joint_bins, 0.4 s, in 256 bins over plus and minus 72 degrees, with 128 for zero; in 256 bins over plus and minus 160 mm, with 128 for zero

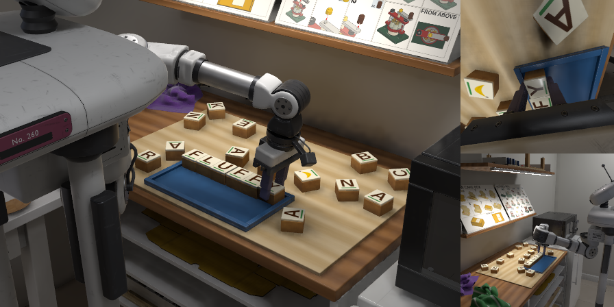R joints -42 109 88 120 76 92 14, 630 -100 891, 1 18 -98, -100 4 -1, 37. Torso joints 551. Base. Camera -408 -843 1624, 69 57 -45, 64 -77 0

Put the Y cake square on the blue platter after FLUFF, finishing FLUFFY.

128 128 128 128 128 128 128 112 128 128 128 128
